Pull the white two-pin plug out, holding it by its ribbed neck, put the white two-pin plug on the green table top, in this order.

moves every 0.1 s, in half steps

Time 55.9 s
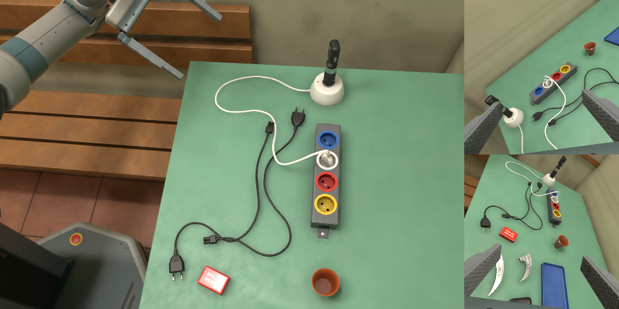C563 R455691250547558566587459474128e375712170 L466673396575557466444527422128e385704457

R497498498 L497498498
L515506491499502502500
L542518480498504503489
R498498499 L574532467496508507500
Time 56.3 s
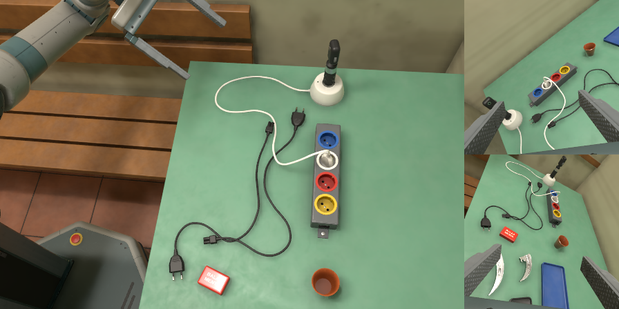C563 R455691250547558566587459474128e375712170 L470675394573558465442525422117e385703457

L594544459496510509489
L605550454496510509500
L609552452494510508488
L610554450494510508500e539416514
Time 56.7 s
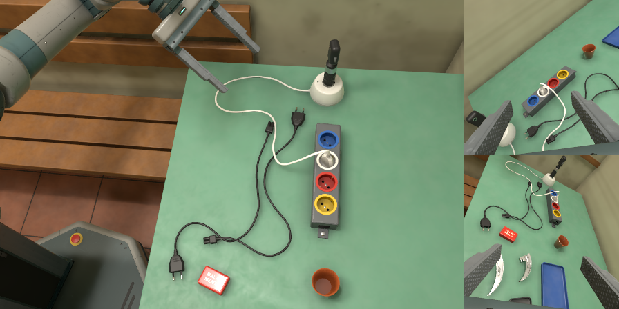C563 R455691250547558566587459474128e376712170 L488684387567562459436519425094e390695459

L610554450494512508488e544392513
L600554453494510508500e542368513
L588548457496510507500e541352508
L575544466495508504489e541322496
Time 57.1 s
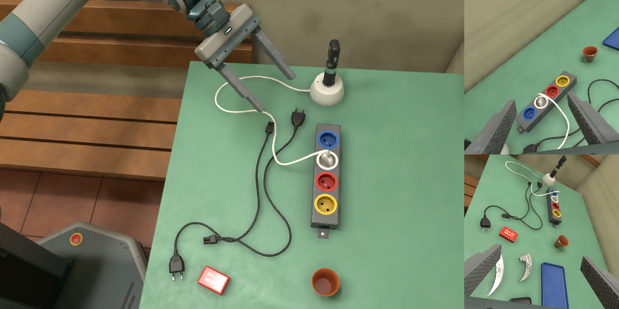C563 R455691250547558566587459474128e375712170 L505693379560564453430513429071e398674461

L573542469495506504500e551296476
L572546471494506506500e567296453
L576550464496506507488e590332430
L580554459496508507500e601386420
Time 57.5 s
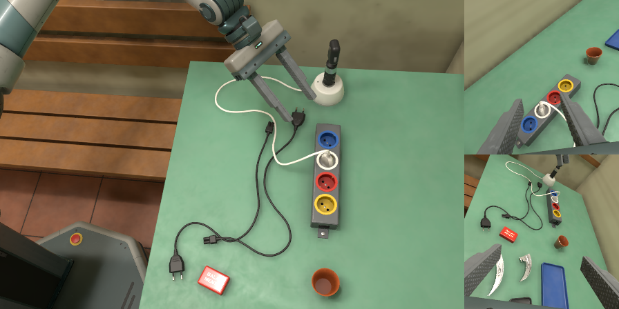C563 R455691250547558566587459474128e375712170 L517701374556565449427509432059e407643456

L579558456497508505500e606442419
L577566455496508507491e604484422
L575572451496508507500e604510422
L568578451496508507500e599534426
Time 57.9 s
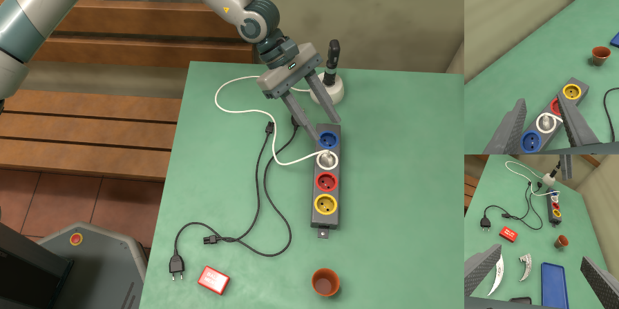C563 R455691250547558566587459474128e375712170 L530713367550567444423504436050e424636443

L554576454494508506500e581546439
L536562464495506504500e560540453
L517536478
hold
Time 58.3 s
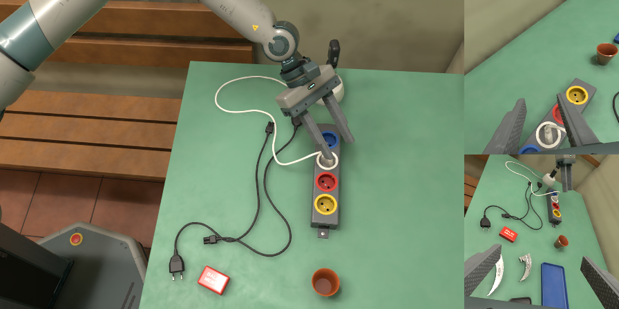C563 R455691250547558566587459474128e375712170 L536723361546567441421500438050e435642435

hold
hold
hold
hold
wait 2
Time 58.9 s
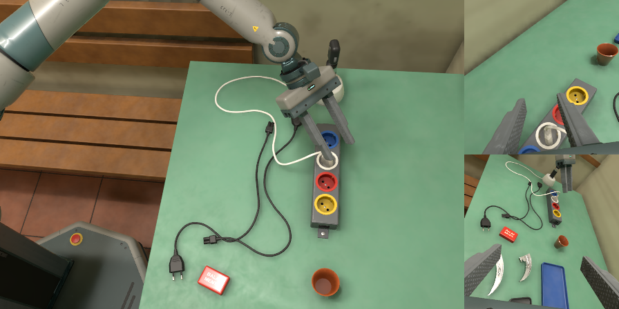C563 R455691250547558566587459474128e375712170 L536723361546566441421500438050e435642434

L496492499
hold
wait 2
L497498498
hold
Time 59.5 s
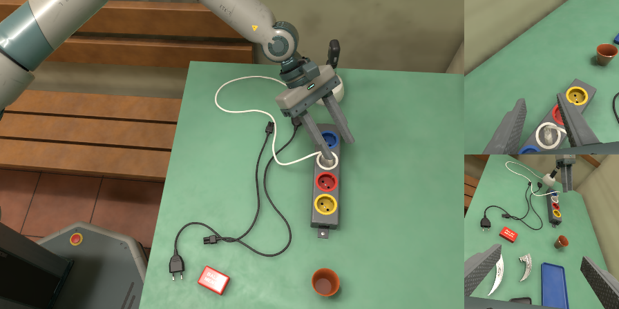C563 R455691250547558566587459474128e375712170 L536722361546566441421500438050e435642435

L497500498500502500493
L498512496
L501530496500500500485e517514485
L501546496500500500500e523516479
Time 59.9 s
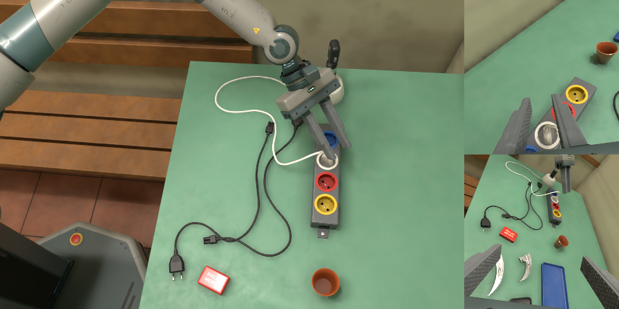C563 R455691250547558566587459474128e375712170 L536726361546566441421500439033e435643434

L499554497500500500497e523520479
L493556503e518516483
L487554508e515510484
L485544516e509504489
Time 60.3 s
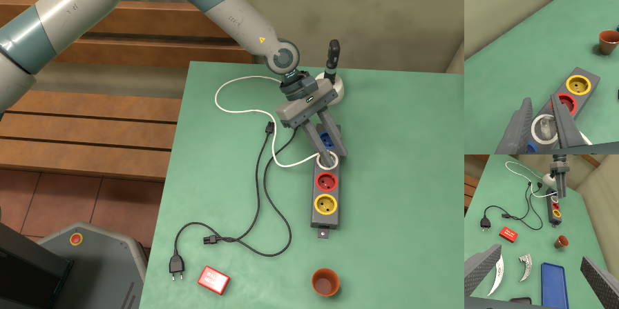C563 R455691250547558566587459474128e375712170 L536735361545566441421500439030e438645432

L482536519e507504493
L485526519e504506498
L486518514
L489510509
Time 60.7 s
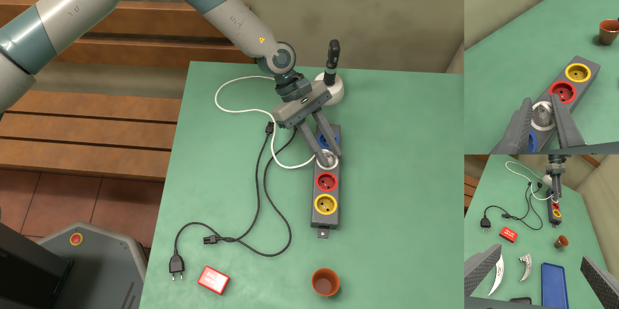C563 R455691250547558566587459474128e375712170 L534740364546566441421500439030e438646432

hold
hold
L497498498500500500470
hold
